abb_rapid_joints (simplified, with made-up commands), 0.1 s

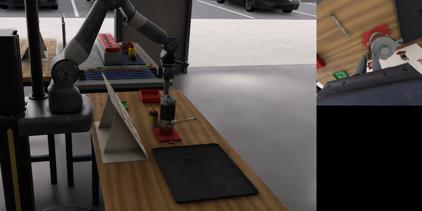R joints -5 39 84 0 58 -166, 526 46 213, -1 0 -100, -15 -99 0, 17. Torso joints 587. Base. Camera 40 -1538 783, 26 90 -36, 97 -26 4
MoveAbsJ [-5.5,38.7,84.2,0.3,57.8,-166.0], v10, fine, tool0;
g_MoveTo 17.3;
Set_torso [586.6];
Set_base [0.0,0.0,0.0];

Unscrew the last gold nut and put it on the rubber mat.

MoveAbsJ [-5.4,38.6,84.4,0.4,57.5,-140.3], v10, fine, tool0;
Set_base [0.1,0.0,0.0];
